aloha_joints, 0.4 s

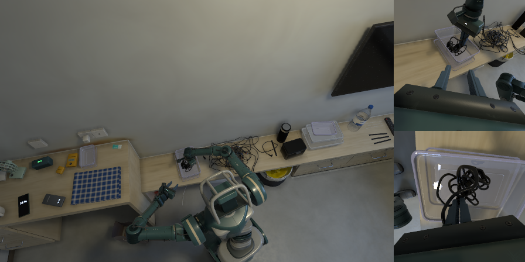R joints 82 5 -109 55 95 -69 -42, 551 -33 82, 0 0 -100, 100 5 0, 5. L joints 112 63 -146 121 33 1 45, 434 167 189, 44 -69 -58, -85 -53 0, 40. Torso joints 152. Base. Camera -240 236 1998, 46 -21 -86, -52 -85 -7
[1.960, 1.106, -2.555, 2.118, 0.574, 0.018, 0.788, 0.36, 1.428, 0.083, -1.908, 0.956, 1.652, -1.206, -0.738, 0.05, 0.152, 0.000, 0.000, 0.000]

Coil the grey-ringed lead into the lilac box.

[1.959, 1.106, -2.555, 2.118, 0.574, 0.018, 0.788, 0.36, 1.599, 0.077, -1.839, 1.009, 1.742, -1.365, -0.643, 0.00, 0.152, 0.000, 0.000, 0.000]
